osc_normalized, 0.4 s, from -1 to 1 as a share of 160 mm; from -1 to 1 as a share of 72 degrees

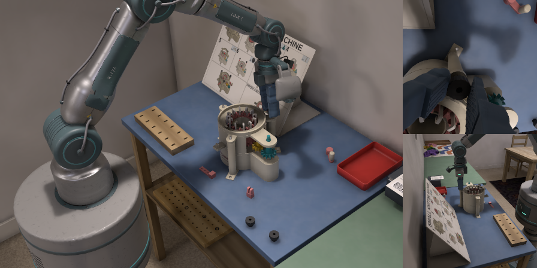R 588 -148 164, -6 -18 -98, -29 -94 19, 25. Base. Camera -310 -1098 1160, 43 64 -63, 79 -61 -8

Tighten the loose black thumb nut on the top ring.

[-0.043, 0.040, -0.001, -0.002, -0.002, -0.638, 0.62, 0.000, 0.000, 0.000]
